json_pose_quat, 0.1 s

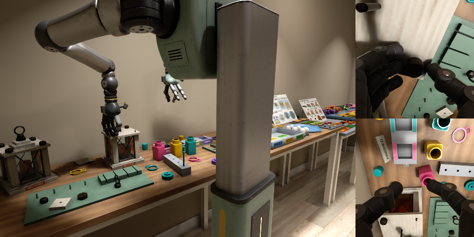R 478 -199 324, -1 0 -100, -100 7 1, 29, tips 0 -24 145, 23 102 129, 0 23 146, -23 101 131. L 515 146 189, 0 0 -100, -99 -13 0, 30, tips 0 25 145, 23 -22 146, 0 -23 146, -23 -22 146. Base. Camera -416 543 426, 74 -65 -18, -66 -75 -2
{"right": {"position": [0.478, -0.199, 0.324], "rotation": [0.002, 0.683, -0.730, -0.003], "gripper": 0.029, "thumb": [0.000, -0.024, 0.145], "index": [0.023, 0.102, 0.129], "middle": [0.000, 0.023, 0.146], "ring": [-0.023, 0.101, 0.131]}, "left": {"position": [0.515, 0.146, 0.189], "rotation": [0.001, 0.752, -0.659, -0.001], "gripper": 0.030, "thumb": [0.000, 0.025, 0.145], "index": [0.023, -0.022, 0.146], "middle": [0.000, -0.023, 0.146], "ring": [-0.023, -0.022, 0.146]}, "base": [0.000, 0.000, 0.000]}

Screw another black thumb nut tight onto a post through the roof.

{"right": {"gripper": 0.030, "thumb": [0.000, -0.025, 0.145], "index": [0.023, 0.102, 0.130], "middle": [0.000, 0.022, 0.146], "ring": [-0.023, 0.104, 0.128]}, "left": {"gripper": 0.022, "thumb": [0.000, 0.020, 0.145], "index": [0.023, -0.018, 0.146], "middle": [0.000, -0.018, 0.146], "ring": [-0.023, -0.017, 0.146]}}
